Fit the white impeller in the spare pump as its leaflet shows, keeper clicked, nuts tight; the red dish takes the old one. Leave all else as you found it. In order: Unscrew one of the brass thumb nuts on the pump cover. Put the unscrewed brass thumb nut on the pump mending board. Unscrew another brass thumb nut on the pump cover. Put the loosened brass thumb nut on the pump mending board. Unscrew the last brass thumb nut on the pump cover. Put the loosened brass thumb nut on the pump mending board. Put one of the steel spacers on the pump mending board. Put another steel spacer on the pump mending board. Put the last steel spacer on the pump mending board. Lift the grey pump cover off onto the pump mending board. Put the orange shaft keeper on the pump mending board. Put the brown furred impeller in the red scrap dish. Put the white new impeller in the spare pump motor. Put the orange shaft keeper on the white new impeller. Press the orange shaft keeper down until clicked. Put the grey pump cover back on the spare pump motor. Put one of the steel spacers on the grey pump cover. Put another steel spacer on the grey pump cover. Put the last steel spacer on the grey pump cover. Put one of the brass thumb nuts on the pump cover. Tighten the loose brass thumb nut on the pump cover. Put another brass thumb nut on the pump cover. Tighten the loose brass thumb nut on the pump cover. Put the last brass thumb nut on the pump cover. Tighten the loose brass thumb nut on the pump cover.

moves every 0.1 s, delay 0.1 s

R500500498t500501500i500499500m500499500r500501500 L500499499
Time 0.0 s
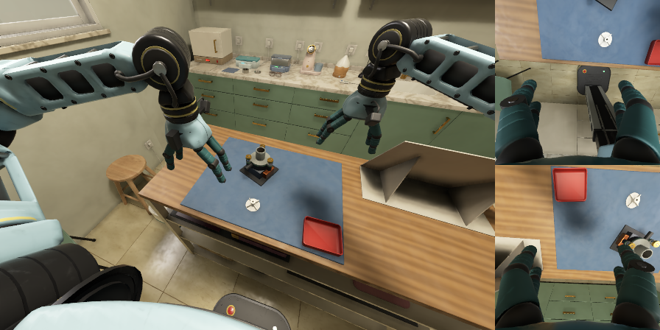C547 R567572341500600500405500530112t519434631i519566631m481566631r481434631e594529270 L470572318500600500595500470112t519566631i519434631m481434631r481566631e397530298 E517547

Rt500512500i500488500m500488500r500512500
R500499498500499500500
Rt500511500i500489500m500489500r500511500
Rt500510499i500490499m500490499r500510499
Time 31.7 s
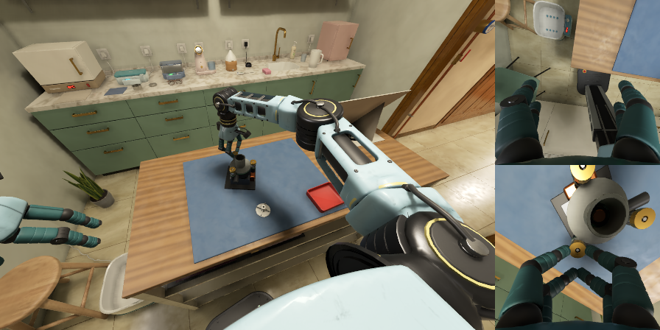C547 R482617381500600500466500406018t519484631i519517631m481505627r481494627e540552330 L417572272500600500588500547112t519566631i519434631m481434631r481566631e380530206 E472547

R501499495500477500500
hold
R502499499
hold
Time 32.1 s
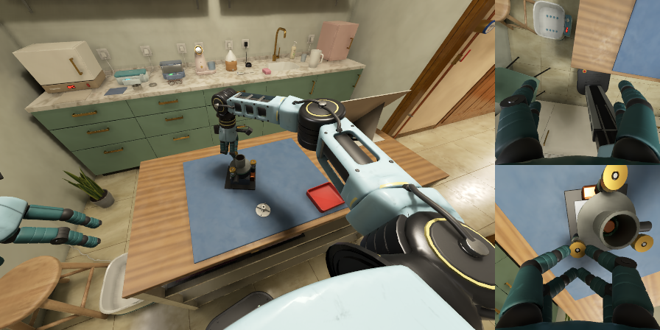C547 R482616380500600500486500401018t519484631i519517631m481505627r481494627e540552330 L417572272500600500588500547112t519566631i519434631m481434631r481566631e380530206 E472547

hold
R502499499500501500500t500507498i500489496m500495498r500505498
R502499500500505500500t499500500i500499500m500499500r500499500
R503499503500522500500t500498500i500502500m500502500r500498500
R504499505500541500500t500496500i500504500m500504500r500496500e493498498
R506500507500555500500t501494500i500505500m500510501r500491501e493498499
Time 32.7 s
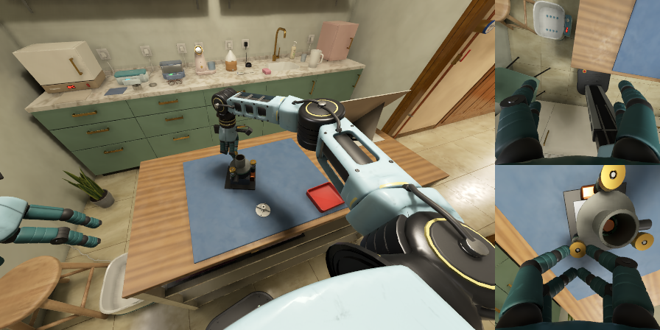C547 R482616380500600500473500404022t518482631i519520631m481507628r481492628e539552330 L417572272500600500588500547112t519566631i519434631m481434631r481566631e380530206 E472547

R507499507500561500500t500494500i500505500m500512503r500489503
R508499507500562500500t500498500i500502500m500511503r500490503
R509499505500563500500i500500499m500508502r500493502
R510499503500563500500i500499500m500505501r500495501
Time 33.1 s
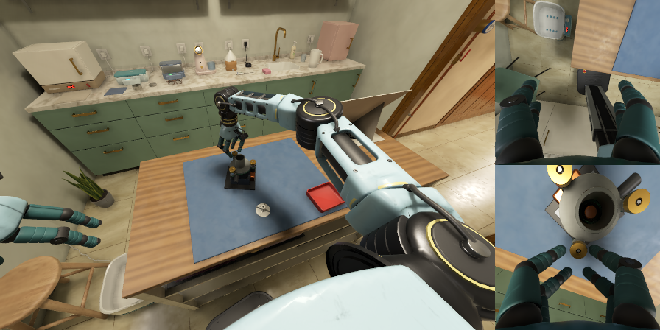C547 R484616383500600499418500443031t519477631i519524631m481518630r481482630e539551330 L417572272500600500588500547112t519566631i519434631m481434631r481566631e380530206 E472547

R511499501500563500500i500499500
R511499499500562501500m500502501
R510499498500559501500
R508500498500542500500
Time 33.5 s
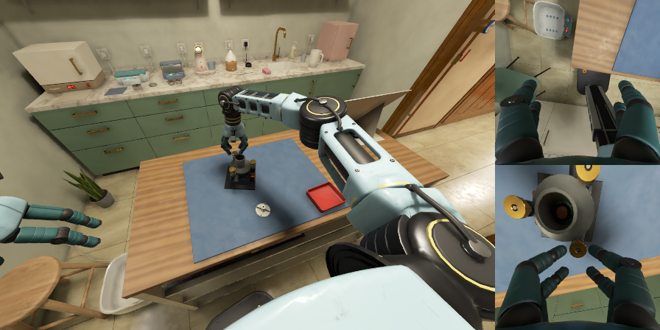C547 R487616384500600500401500512029t519477631i519523631m481522631r481478631e542550331 L417572272500600500588500547112t519566631i519434631m481434631r481566631e380530206 E472547

R505500498500523500500
hold
R501499499500502500500
hold
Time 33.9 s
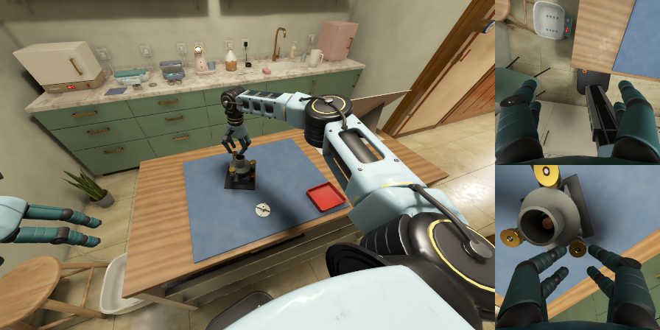C547 R488616384500600500408500540029t519477631i519523631m481522631r481478631e544550331 L417572272500600500588500547112t519566631i519434631m481434631r481566631e380530206 E472547

hold
hold
Rt500505500i500495500m500494500r500504501
R500499498500499500500
R500499498500498500500i500495500m500494500r500504500
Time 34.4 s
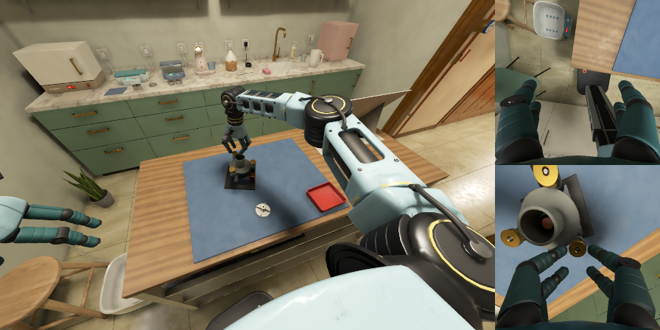C547 R488616384500600500408500540023t519481631i519520631m481519631r481480631e543550331 L417572272500600500588500547112t519566631i519434631m481434631r481566631e380530206 E472547

Rt500505500i500495500m500495500r500505500
R501499499500498500500t500504499i500493498m500494498r500506498
R500500499500494500500t500507497i500488495m500490495r500511496
R497500500500478500500t500509496i500485494m500488494r500512495
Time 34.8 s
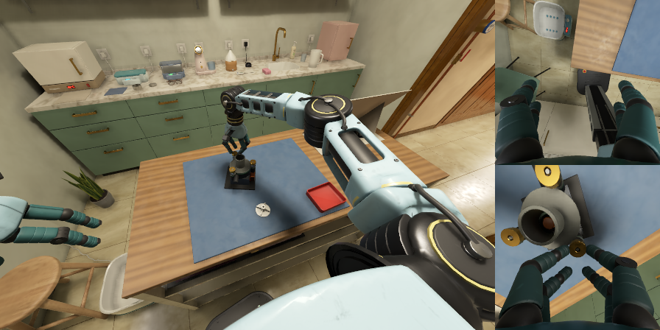C547 R488616384500600500407500537020t519483631i519519631m481512630r481487630e543550331 L417572272500600500588500547112t519566631i519434631m481434631r481566631e380530206 E472547

R494499500500460500500i500485494
R492499499501446500500t500510497i500484494m500493498r500507497
R491499498501440500500t500511496i500482493m500493498r500507497
R492499496500438500500t500512496i500480492m500492497r500508496
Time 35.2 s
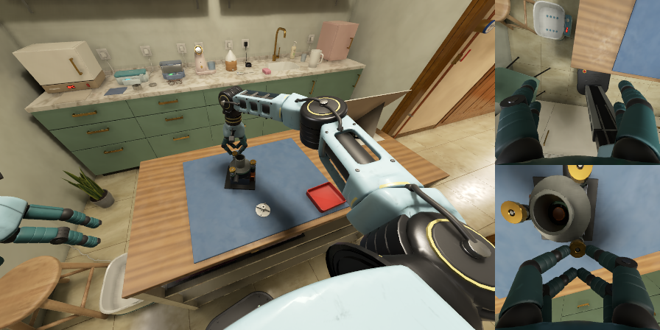C547 R486616384500600500401500485018t519483630i519518631m481505627r481493627e540551330 L417572272500600500588500547112t519566631i519434631m481434631r481566631e380530206 E472547

R492499494500438500500t500512496i500479492m500491496r500509496
R493499493500438500500
R494499491500438500500
R496499490500438500500
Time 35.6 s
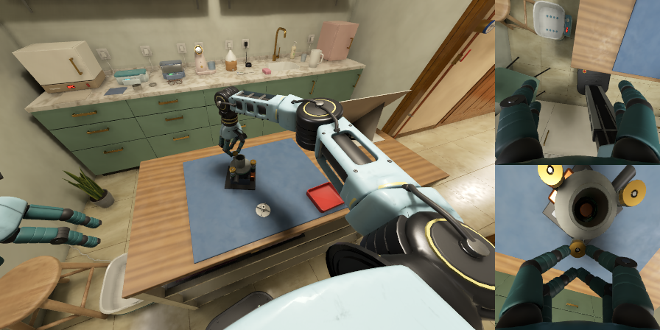C547 R483616382500600500436500423018t519484630i519518631m481505627r481493627e539552330 L417572272500600500588500547112t519566631i519434631m481434631r481566631e380530206 E472547

R498499490500441500500
R500499493500458500500
hold
R502499498
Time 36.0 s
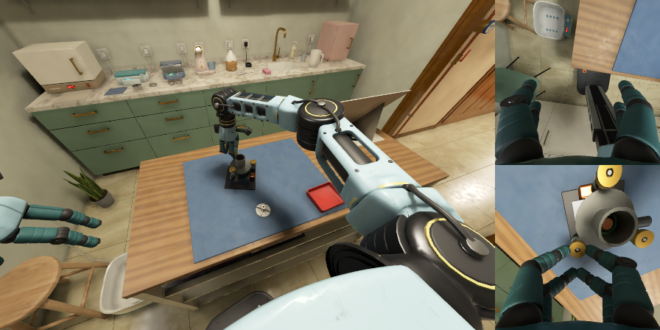C547 R482616380500600500484500401018t519484631i519518631m481505627r481493627e540552330 L417572272500600500588500547112t519566631i519434631m481434631r481566631e380530206 E472547

hold
hold
Rt500509497i500484494m500494497r500507497
R503499500500504500500t500503499i500494498m500498499r500502499
R504499503500521500500t500499500i500501500m500501500r500499500
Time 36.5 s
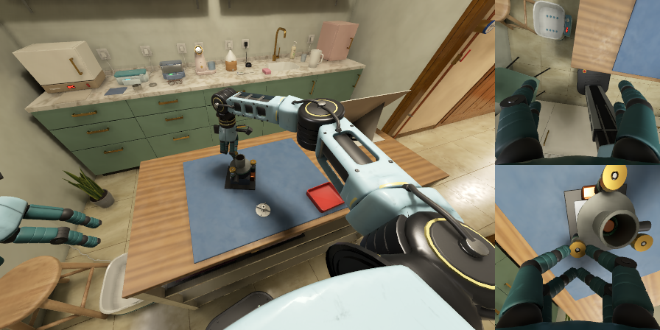C547 R482616380500600499484500401019t519483631i519518631m481505627r481493628e540552330 L417572272500600500588500547112t519566631i519434631m481434631r481566631e380530206 E472547

R505499506500541500500t500497500i500503500m500503500r500497500e494498499 Le500500502
R506500507500556500500t500495500i500505500m500505500r500495500e493498499
R507499507500561500500t500494500m500512502r500490502
R508499506501562500500t500497500m500513503r500489502
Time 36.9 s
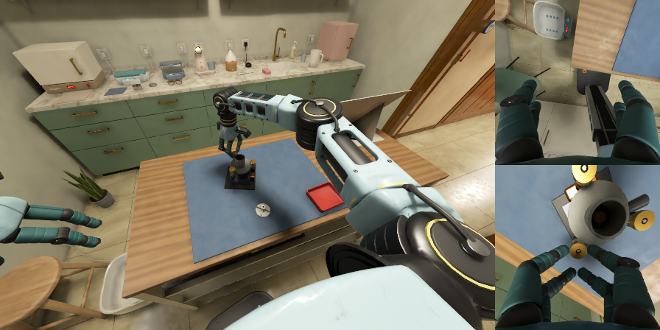C547 R483617382500600499436500423028t519478631i519523631m481510628r481488628e538551330 L417572272500600500588500547112t519566631i519434631m481434631r481566631e380530206 E472547

R508499505501562500500i500500499m500511503r500491503
R509499503500563500500i500499500m500507502r500494502
R510499501500563501500m500504501r500496501
R511499499500563501500
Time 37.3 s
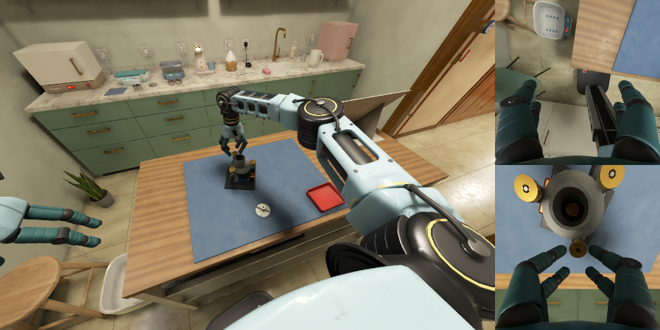C547 R486616384500600500401500485030t519477631i519523631m481521631r481479631e540551330 L417572272500600500588500547112t519566631i519434631m481434631r481566631e380530206 E472547

R511500498500560500500
R508500498500543500500
hold
hold
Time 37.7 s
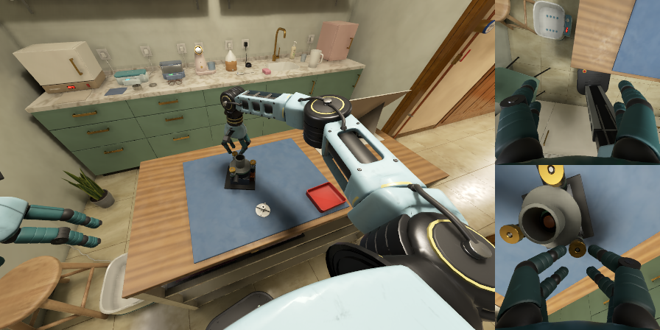C547 R488617384500600500408500539029t519477631i519523631m481522631r481478631e543550331 L417572272500600500588500547112t519566631i519434631m481434631r481566631e379530206 E472547

hold
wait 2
Rt500504500i500494499m500496500r500504500
R501499499500499500500
R501499499500498500500t500504500
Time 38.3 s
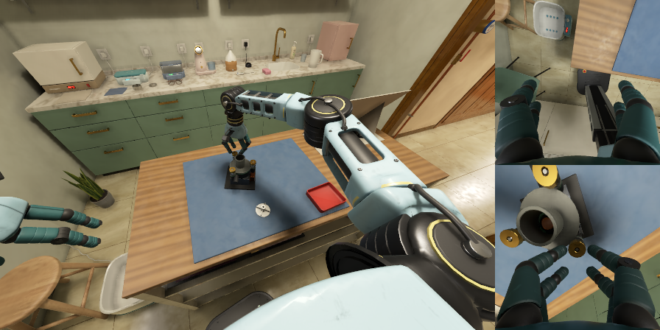C547 R488617384500600500408500539024t519480631i519519631m481520631r481480631e543550331 L417572272500600500588500547112t519566631i519434631m481434631r481566631e380530206 E472547

Rt500504500i500498500m500496500r500504500
R501499499500498500500t500499500i500501500m500496500r500504500
R500499499500495500500t500499500
R497499499500478500500t500504499i500493498m500495499r500505499
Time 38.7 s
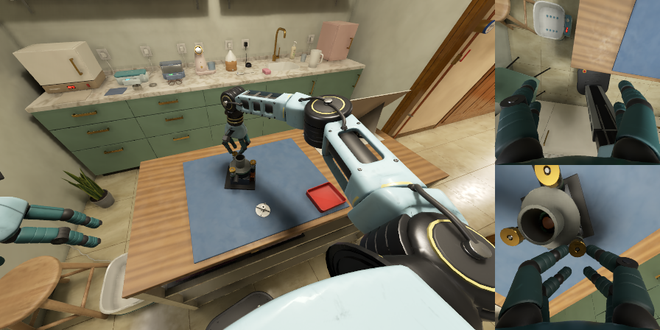C547 R488616384500600500407500537024t519480631i519520631m481515631r481484631e543550331 L417572272500600500588500547112t519566631i519434631m481434631r481566631e379530206 E472547

R494499499500460500500t500510497i500485495m500489496r500511496
R492500499500446500500t500513496i500481493m500485494r500515494
R491499498500440500500t500512495i500480492m500486493r500514493
R492499496500438500500m500492496r500508496
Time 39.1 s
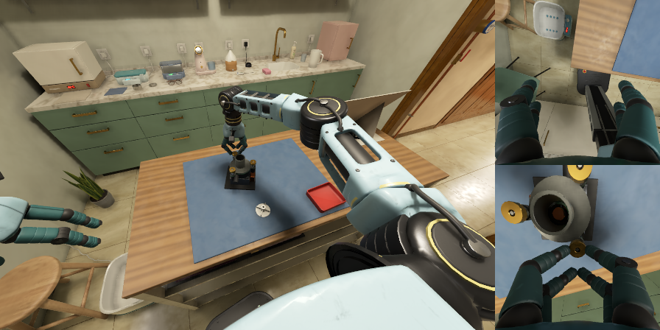C547 R486617384500600499401500485018t519483630i519518631m481506627r481494627e540551330 L417572272500600500588500547112t519566631i519434631m481434631r481566631e380530206 E472547

R492499494500438500500t500513496i500479492m500492496r500508496
R493499493501438500500
R494499492501438500500
R496499490500438500500
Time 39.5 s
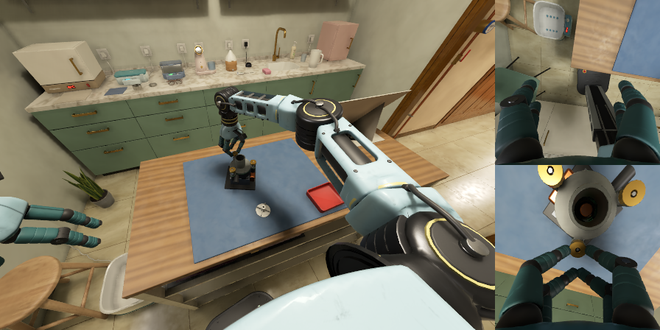C547 R483616382500600500436500424018t519484631i519518631m481506627r481494627e539552330 L417572272500600500588500547112t519566631i519434631m481434631r481566631e380530206 E472547

R498499490500441500500
R500500493500458500500
R501500496500477500500
R502500498
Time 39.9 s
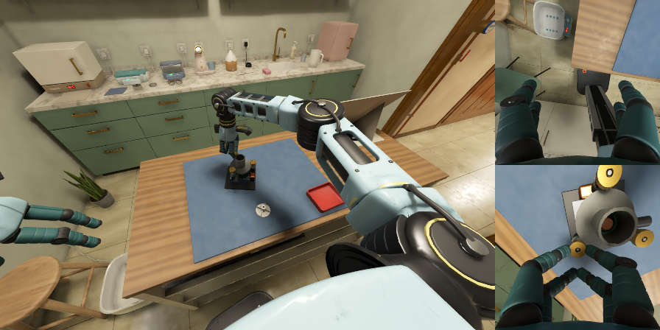C547 R482616380500600500484500401018t519484631i519518631m481506627r481494627e540552330 L417572272500600500588500547112t519566631i519434631m481434631r481566631e380530206 E472547

hold
hold
R502500499500501500500t500509496i500483493m500494497r500506497
R503500500500505500500t500503499i500494498m500498499r500502499
R504500503500522500500t500499500i500501500m500501500r500499500
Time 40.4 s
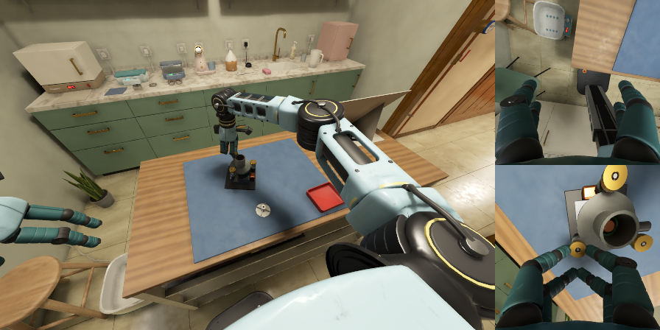C547 R482616380500600500485500401018t519484631i519518631m481506627r481494627e540552330 L417572272500600500588500547112t519566631i519434631m481434631r481566631e380530206 E472547

R505499506500541500500t500497500i500503500m500503500r500497500
R506500507500555500500t500495500i500505500m500505500r500495500e495498499 Le500500500
R507500507500561501500t500494500i500505500m500511502r500490502
R508499506500562501500t500496500m500512503r500489503
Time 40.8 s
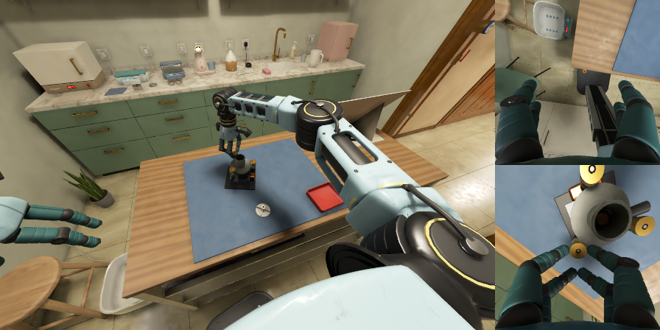C547 R483616382500600499443500418027t519480631i519522631m481509627r481490627e539551330 L417572272500600500588500547112t519566631i519434631m481434631r481566631e380530206 E472547

R508498505500563500500t500499500i500500499m500510503r500490503
R509499503500563500500i500498500m500507502r500493502
R511499501500563500500i500498500
R511499500500563500500
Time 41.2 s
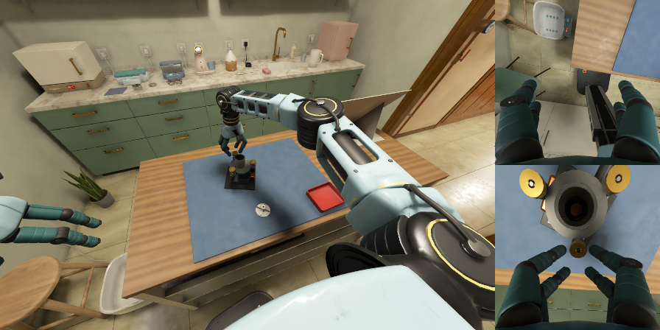C547 R485616384500600499403500476030t519477631i519523631m481520630r481480630e540551330 L417572272500600500588500547112t519566631i519434631m481434631r481566631e380530206 E472547

R511499498500559500500
R508499498500542500500
R505500498500523500500m500501500
hold
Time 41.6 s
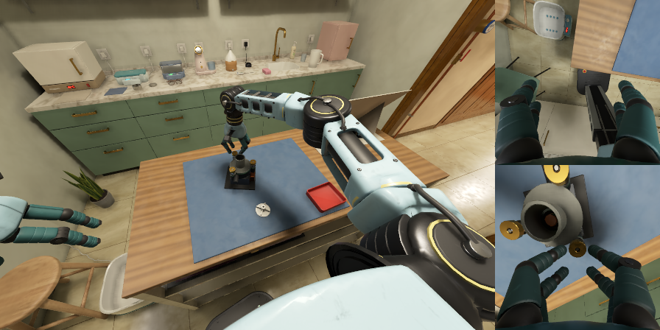C547 R488616384500600500407500536029t519477631i519523631m481522631r481478631e543550331 L417572272500600500588500547112t519566631i519434631m481434631r481566631e380530206 E472547

hold
hold
hold
R501499498500499500500t500505500i500495500m500496500r500504500
hold
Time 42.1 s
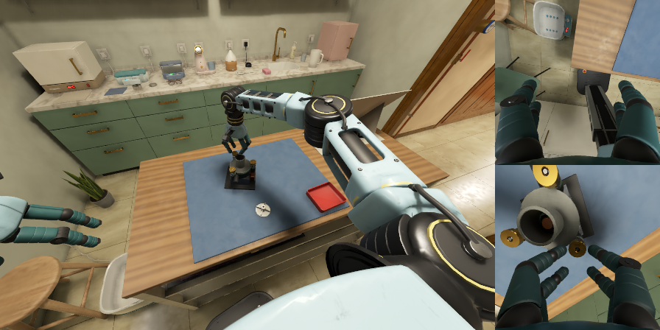C547 R489616384500600500408500540028t519478631i519522631m481522631r481479631e543550331 L417572272500600500588500547112t519566631i519434631m481434631r481566631e380530206 E472547

R500499499500498500500i500495500
R500499499500498500500i500499499m500496500r500504500
R500499499500497500500t500499500m500496501r500504501
R500499499500494500500
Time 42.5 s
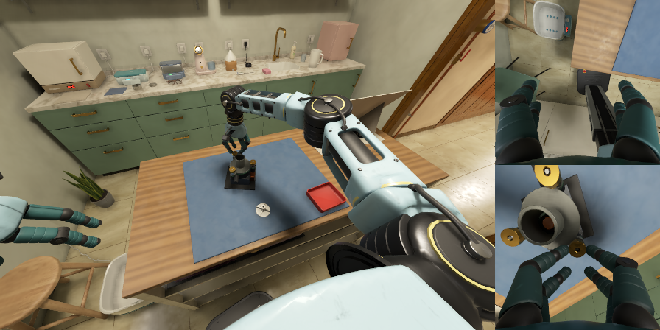C547 R488616384500600500407500538023t519481631i519520631m481517631r481484631e543550331 L417572272500600500588500547112t519566631i519434631m481434631r481566631e380530206 E472547

R498499500500479500500t500504499i500493499m500496499r500503499
R495499500500460500500t500507498i500489497m500494497r500506497
R492500499500446500500
R491500497501440500500t500506498i500488496m500494497r500506497
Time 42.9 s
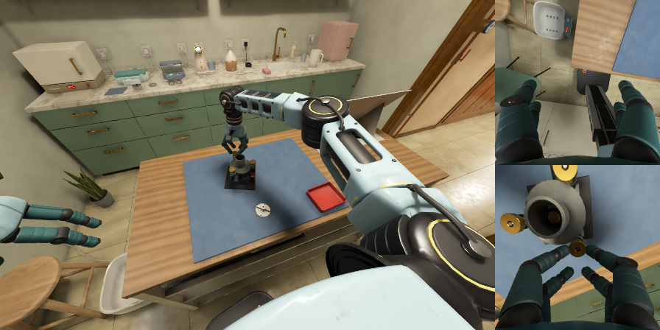C547 R487616384500600499400500502019t519483631i519518631m481512629r481489629e541551330 L417572272500600500588500547112t519566631i519434631m481434631r481566631e380530206 E472547

R491499496501439500500t500507497i500486495m500494497r500506497
R492499494500438500500t500509497i500485494m500494497r500506497
R493499493500438500500t500510496i500483493m500494497r500506497
R495499492500438500500t500511496i500481492m500494497r500506497
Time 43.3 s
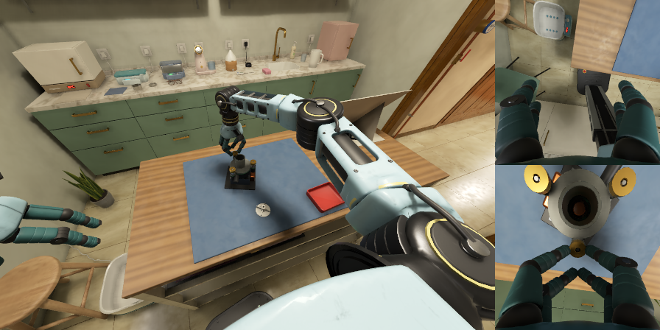C547 R484616383500600499423500436018t519483630i519518631m481507627r481494627e539551330 L417572272500600500588500547112t519566631i519434631m481434631r481566631e380530206 E472547

R496499490500438500500i500480492m500493497r500507497
R498499490500441500500
R500499493500458500500
R501499496500477500500
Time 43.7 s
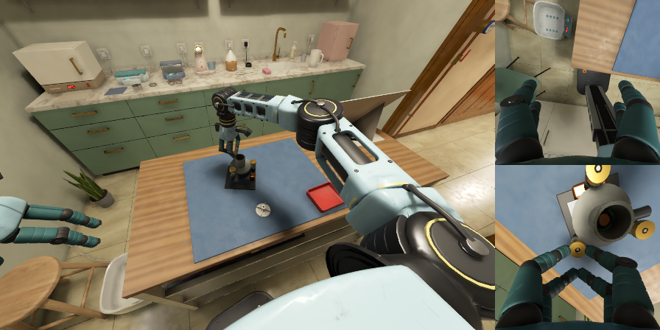C547 R482616380500600500478500402018t519484630i519517631m481506627r481494627e540552330 L417572272500600500588500547112t519566631i519434631m481434631r481566631e380530206 E472547

R502499498
hold
hold
Rt500508497i500485494m500495498r500504498
R503499500500505500500t500503499i500495498m500498499r500502499
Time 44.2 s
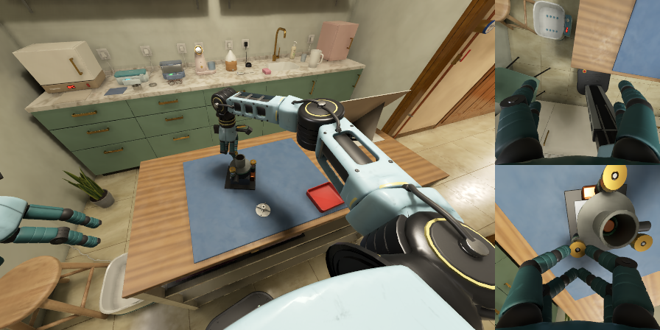C547 R482616380501600500486500401018t519484630i519517631m481506627r481494627e540552330 L417572272500600500588500547112t519566631i519434631m481434631r481566631e380530206 E472547

R504499503500522500500t500499500i500501500m500501500r500499500e496497499 Le500500502
R505499506500541500500t500497500i500503500m500503500r500497500
R506499507500555500500t500496500i500504500m500504500r500496500
R507499507500561500500
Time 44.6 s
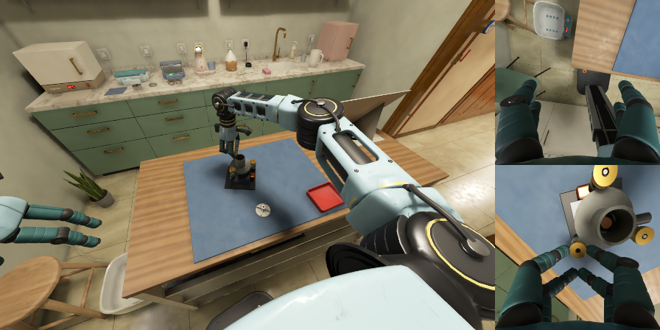C547 R483616381501600499459500409024t519481630i519521631m481508627r481492627e539551330 L417572272500600500588500547112t519566631i519434631m481434631r481566631e380530206 E472547

R508499506501563500500t500499500
R509500505501563500500i500499500m500505501r500494501
R510500503500563500500t500499501i500499500m500508503r500492503
R510499501500563501500i500500501m500509503r500491503
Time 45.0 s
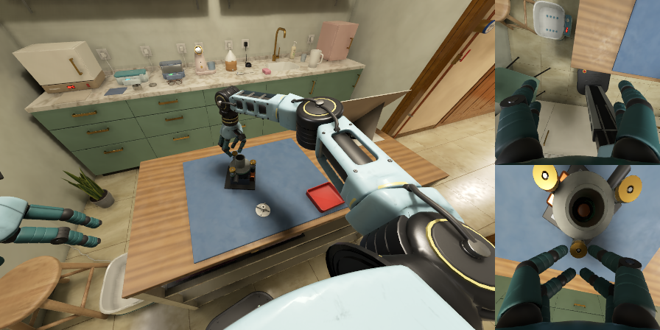C547 R485616384500600500409500459027t519479630i519522631m481512627r481488627e540551330 L417572272500600500588500547112t519566631i519434631m481434631r481566631e380530206 E472547

R511499499500563501500i500501500m500508503r500492503
R511499498500559500500r500494502
R508500498500542500500t500499500m500504501
R505499498500523500500
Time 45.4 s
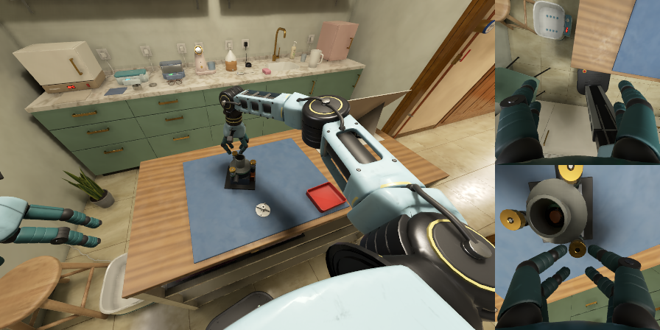C547 R488616384500600500404500528028t519478631i519523631m481521630r481479630e543550331 L417572272500600500588500547112t519566631i519434631m481434631r481566631e380530206 E472547

hold
R501499499
hold
hold
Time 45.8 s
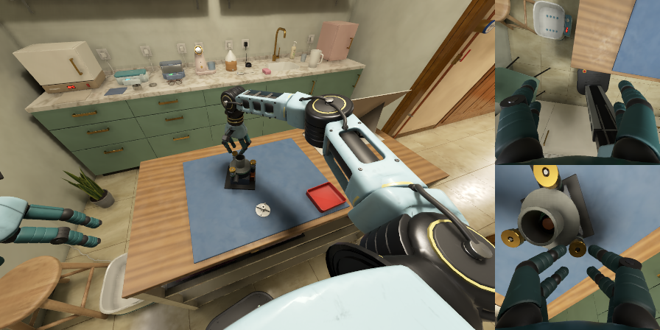C547 R489616384500600500408500540029t519477631i519523631m481522631r481478631e544550331 L417572272500600500588500547112t519566631i519434631m481434631r481566631e380530206 E472547

hold
R501499499500499500500t500505500i500495500m500496500r500504500
hold
R500499499500498500500t500505500r500504500
R500500498500498500500t500505500i500495500m500496500r500504500
R500500498500498500500t500501500i500501500m500496501r500504501
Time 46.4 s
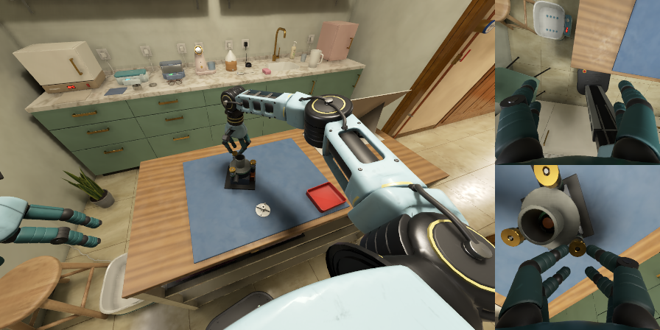C547 R488616384500600500408500539022t519481631i519519631m481519631r481482631e543550331 L417572272500600500588500547112t519566631i519434631m481434631r481566631e380530206 E472547

R500500499500495500500i500501500
R497500499500478500500t500505498i500494498m500497499r500504499
R494499500500460500500t500510496i500485495m500491495r500510495
R492499499500446500500t500514494i500479492m500484492r500516492
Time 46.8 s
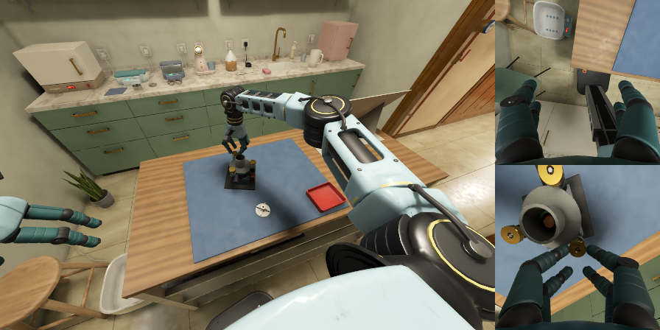C547 R488616384500600500403500526021t519483631i519519631m481515631r481486631e542550331 L417572272500600500588500547112t519566631i519434631m481434631r481566631e379530206 E472547

R491499498500440500500i500479492r500515493
R491499496500438500500t499513495
R492499495501438500500m500493497r500507497
R493499493501438500500
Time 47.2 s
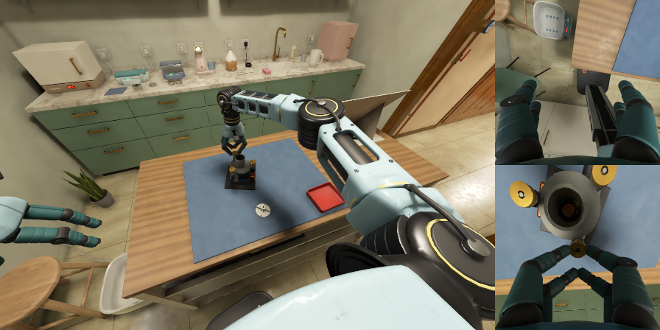C547 R485616383500600499409500459018t519484630i519518631m481507627r481495627e539551330 L417572272500600500588500547112t519566631i519434631m481434631r481566631e380530206 E472547

R494499492500438500500
R496499491500438500500
R497499490500441500500
R499499492500458500500
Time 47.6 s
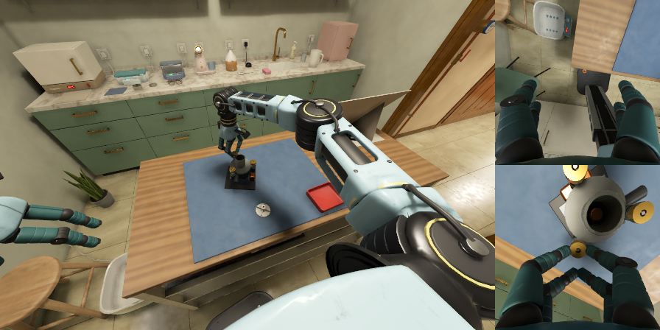C547 R482616381500600500458500409018t518484630i519518631m481507627r481495627e540552330 L417572272500600500588500547112t519566631i519434631m481434631r481566631e380530206 E472547

R501499495500477500500
hold
Rt500509497i500485494m500498499r500502499
Rt500510497i500483494m500496499r500503499
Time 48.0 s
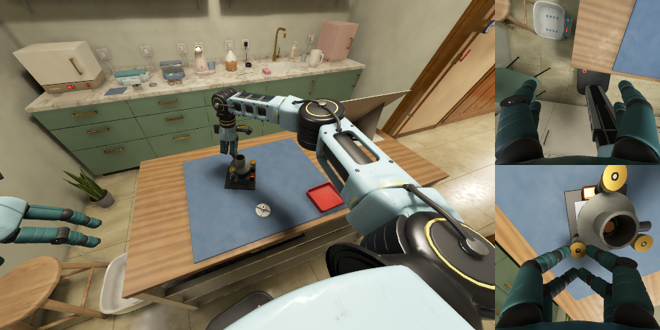C547 R482616380500600500486500401018t518484630i519518631m481507627r481495627e540552330 L417572272500600500588500547112t519566631i519434631m481434631r481566631e380530206 E472547

Rt500509497i499485494m500498499r500502499
Rt500505499i500492498m500499500r500501500
R502499499500501500500t500500499i500501500
R502499501500512500500t500498500i500502500m500502500r500498500
R503499504500532500500t500496500i500504500m500504500r500496500e494498499 Le500500501
R504499506500549500500t500496500i500504500m500505500r500496500e494498498
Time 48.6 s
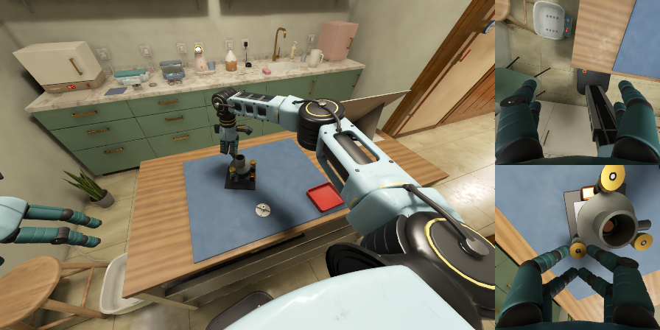C547 R482616380500600499473500404023t518481631i519521631m481509627r481492628e540552330 L417572272500600500588500547112t519566631i519434631m481434631r481566631e380530206 E472547

R506499507500559500500e494498499
R507499507500562500500t500499500i500501500m500504501r500495501
R508499506500562500500t500499500m500507502r500492502
R509500504500562500500m500508502r500491502
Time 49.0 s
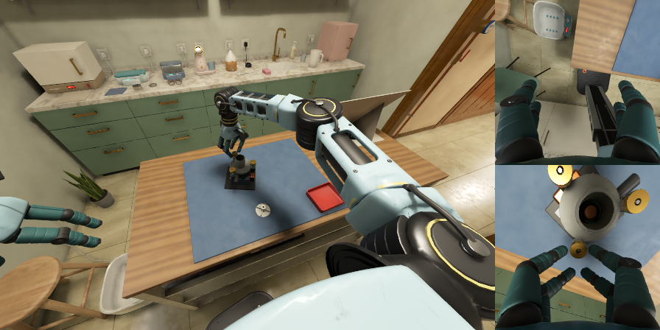C547 R484617383500600499418500443029t518479631i519523631m481514628r481487628e539551330 L417572272500600500588500547112t519566631i519434631m481434631r481566631e380530206 E472547

R510499502500563500500m500507502r500492502
R511499500500563500500m500505502r500494502
R512499499500563500500m500504501
R510499498500552500500r500497501
